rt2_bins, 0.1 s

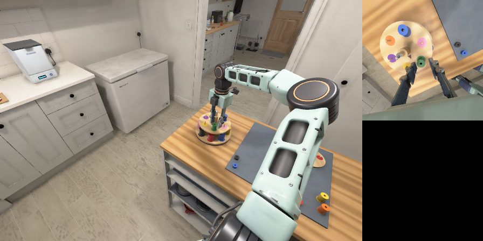R 571 -219 1027, 0 -1 -100, -93 -38 1, 41. Base. Camera 3 115 1581, 73 -18 -65, -24 -97 0

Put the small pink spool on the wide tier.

0 115 122 129 128 128 131 179 128 128 128
